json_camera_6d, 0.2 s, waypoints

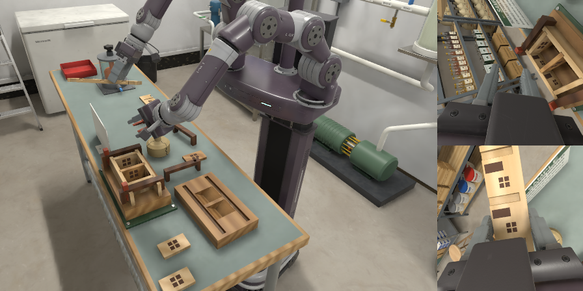R -348 -230 1107, -53 82 20, 4 -21 98, 59. L -243 -55 970, -71 20 67, 45 86 22, 36. Base. Camera 782, 3 -81 -58
{"right": {"position": [-0.348, -0.230, 1.107], "rotation": [-0.847, -0.526, -0.078, 0.040, -0.209, 0.977], "gripper": 0.059}, "left": {"position": [-0.243, -0.055, 0.970], "rotation": [0.534, -0.463, 0.707, 0.451, 0.864, 0.225], "gripper": 0.036}, "base": [0.000, 0.000, 0.000]}

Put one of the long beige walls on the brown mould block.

{"right": {"position": [-0.314, -0.193, 1.075], "rotation": [-0.928, -0.320, -0.189, -0.129, -0.198, 0.972], "gripper": 0.049}, "left": {"position": [-0.244, -0.052, 0.971], "rotation": [0.536, -0.465, 0.705, 0.453, 0.863, 0.224], "gripper": 0.036}, "base": [0.000, 0.000, 0.000]}
